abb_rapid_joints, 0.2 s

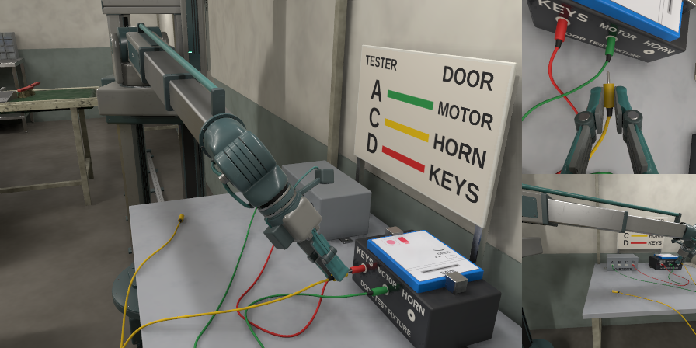R joints -25 83 258 259 36 -68 67, 933 555 103, 3 62 -79, 77 49 41, 11. Torso joints 704. Base. Camera 1537 462 487, -94 -4 -35, -4 100 0
MoveAbsJ [-25.3,83.4,257.6,258.6,36.2,-67.9,66.9], vmax, fine, tool0;
g_MoveTo 11.0;
Set_torso [703.7];
Set_base [0.0,0.0,0.0];

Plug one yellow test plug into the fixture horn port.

MoveAbsJ [-27.2,81.8,272.6,273.6,34.5,-56.8,73.1], vmax, fine, tool0;
g_MoveTo 0.0;
